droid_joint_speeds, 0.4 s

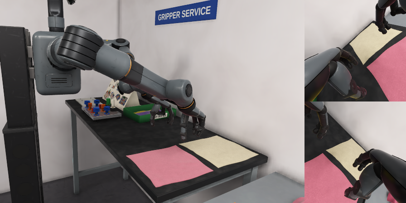R joints -6 98 -17 119 78 -29 13, 507 -389 120, 1 2 -100, 94 35 2, 62, tips 17 7 124, 27 86 125, 6 86 124, -13 41 66. L joints 96 5 -98 93 55 -80 120, 460 -222 120, 1 0 -100, -100 -5 -1, 66, tips 17 -5 123, 27 -88 125, 6 -88 124, -13 -40 67. Torso joints 720. Base. Camera 26 -1104 452, 39 89 -24, 92 -39 4

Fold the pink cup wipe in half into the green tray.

[0.02, -0.01, -0.01, 0.00, -0.01, -0.02, 0.00, 0.35, 0.000, 0.000, 0.000, 0.000, 0.000, 0.000, 0.000, 0.000, 0.000, 0.000, 0.000, 0.000, 0.00, 0.00, 0.00, 0.00, 0.00, 0.00, 0.00, 0.30, 0.000, 0.000, 0.000, 0.000, 0.000, 0.000, 0.000, 0.000, 0.000, 0.000, 0.000, 0.000, 0.000, 0.000, 0.000, -0.359]
